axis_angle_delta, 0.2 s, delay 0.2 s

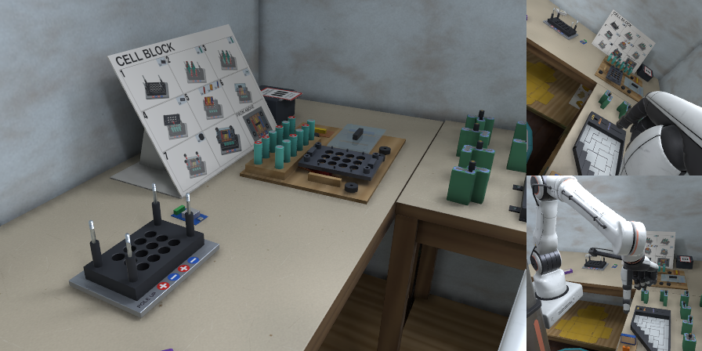R -12 -461 243, 0 0 -100, 100 0 0, 97, tips 21 -16 175, 22 143 178, 9 62 105, -14 57 94, -30 56 85. Base. Camera 173 496 469, 51 -74 -44, -83 -56 0

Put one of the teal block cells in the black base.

position: 0.8 0.0 0.6; rotation: 0.10 -0.06 -0.99 1.0; gripper: 9.2; thumb: 0.0 0.6 0.1; index: 0.0 -0.4 0.0; middle: 0.0 0.0 0.0; little: 0.0 0.0 0.0
